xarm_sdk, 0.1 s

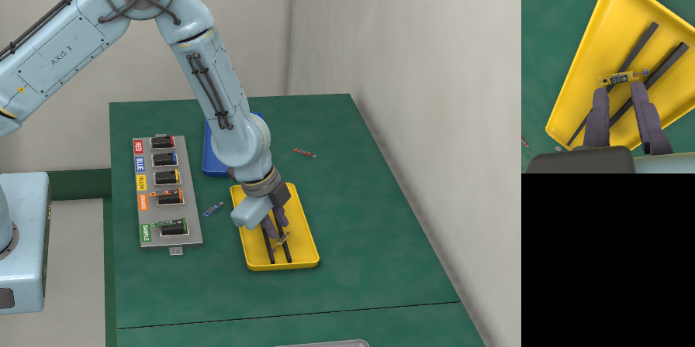R 599 15 50, 40 0 -92, -69 -66 -31, 21. Camera 320 -1234 960, 16 83 -53, 99 -16 4
arm.set_servo_cartesian([599.0, 14.7, 50.0, -161.6, -15.2, -51.4])
arm.set_gripper_position(247)

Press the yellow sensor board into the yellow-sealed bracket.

arm.set_servo_cartesian([599.2, 14.5, 49.9, -161.6, -15.2, -51.3])
